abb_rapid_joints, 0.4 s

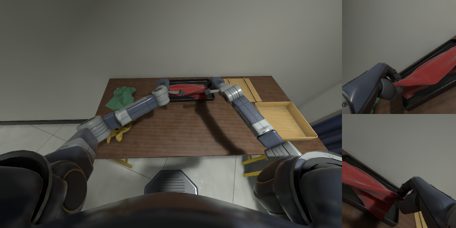R joints 56 49 -79 83 24 -37 32, 649 -250 133, 39 7 -92, 92 4 39, 1, tips 16 42 123, 21 58 126, 4 58 125, -13 52 122, -27 55 109. L joints 19 51 -79 80 -4 -62 72, 634 29 133, 39 -3 -92, -92 -4 -39, 3, tips 16 -41 123, 21 -58 125, 4 -59 124, -12 -55 121, -28 -57 109. Torso joints 646. Base. Head 0 57. Camera 104 -1 674, 54 0 -84, 0 -100 0
T_ROB_R: MoveAbsJ [55.8,49.4,-79.2,83.0,23.6,-37.1,31.7], vmax, fine, tool0;
T_ROB_R: g_MoveTo 1.3;
T_ROB_R: Set_thumb [16.0,41.6,122.8];
T_ROB_R: Set_index [20.9,57.6,125.6];
T_ROB_R: Set_middle [4.3,58.1,125.0];
T_ROB_R: Set_ring [-12.6,52.2,121.7];
T_ROB_R: Set_little [-27.3,54.9,109.3];
T_ROB_L: MoveAbsJ [19.1,51.3,-79.0,80.0,-4.0,-62.5,72.5], vmax, fine, tool0;
T_ROB_L: g_MoveTo 3.2;
T_ROB_L: Set_thumb [15.7,-40.6,122.5];
T_ROB_L: Set_index [20.8,-58.5,125.0];
T_ROB_L: Set_middle [4.3,-59.1,124.3];
T_ROB_L: Set_ring [-12.3,-55.1,121.4];
T_ROB_L: Set_little [-27.8,-57.1,109.4];
Set_torso [646.3];
Set_base [0.0,0.0,0.0];
Set_head [0.1,57.2];

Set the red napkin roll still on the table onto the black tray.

T_ROB_R: MoveAbsJ [52.7,50.0,-78.2,77.7,24.2,-34.0,31.3], vmax, fine, tool0;
T_ROB_R: g_MoveTo 0.0;
T_ROB_R: Set_thumb [16.7,49.5,119.8];
T_ROB_R: Set_index [20.5,50.8,123.4];
T_ROB_R: Set_middle [4.4,54.8,123.7];
T_ROB_R: Set_little [-27.4,54.8,109.3];
T_ROB_L: MoveAbsJ [16.9,51.7,-78.0,74.8,-4.4,-59.0,73.2], vmax, fine, tool0;
T_ROB_L: g_MoveTo 0.0;
T_ROB_L: Set_thumb [16.7,-47.3,120.5];
T_ROB_L: Set_index [20.4,-52.5,123.1];
T_ROB_L: Set_middle [4.3,-57.1,123.6];
T_ROB_L: Set_ring [-12.3,-55.3,121.4];
T_ROB_L: Set_little [-27.4,-57.5,109.4];
Set_base [0.1,0.0,0.0];
